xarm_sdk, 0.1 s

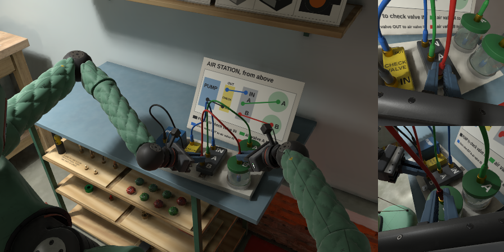R 697 -260 144, 11 85 -52, 99 -13 0, 11. L 661 -112 81, 84 -26 -48, -30 -95 0, 11. Base. Camera -58 -732 941, 59 54 -60, 65 -76 -5
right.set_servo_cartesian([697.4, -259.8, 143.9, -179.8, -58.6, 82.5])
right.set_gripper_position(82)
left.set_servo_cartesian([660.9, -111.6, 81.4, -179.4, -61.3, -18.0])
left.set_gripper_position(82)
base.move(0.0, 0.0, 0.0)

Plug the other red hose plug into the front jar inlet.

right.set_servo_cartesian([697.5, -259.7, 145.4, -180.1, -58.3, 82.7])
right.set_gripper_position(0)
left.set_servo_cartesian([661.9, -111.6, 83.3, -179.5, -60.7, -18.0])
left.set_gripper_position(0)
base.move(0.1, 0.0, 0.0)
